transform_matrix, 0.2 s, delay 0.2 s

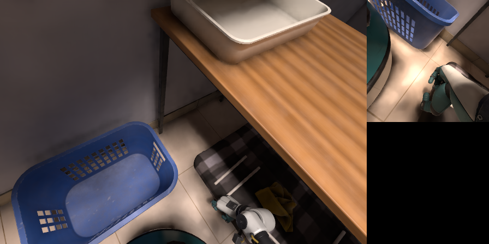R 274 -309 181, -20 4 -98, 88 46 -16, 15, tips 17 26 107, 17 68 107, 6 44 75, -10 40 66, -22 39 59. Base. Head -16 31. Camera 314 -29 1019, 46 -24 -85, -25 -96 14
matrix: -0.440 0.876 -0.199 0.274 0.889 0.456 0.039 -0.309 0.124 -0.160 -0.979 0.181; gripper: 0.015; thumb: 0.017 0.026 0.107; index: 0.017 0.068 0.107; middle: 0.006 0.044 0.075; ring: -0.010 0.040 0.066; little: -0.022 0.039 0.059
base: 0.000 0.000 0.000
head: -0.288 0.534

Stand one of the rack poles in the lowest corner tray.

matrix: -0.478 0.878 0.024 0.367 0.867 0.476 -0.146 -0.344 -0.140 -0.049 -0.989 0.184; index: 0.017 0.067 0.108; little: -0.021 0.039 0.059
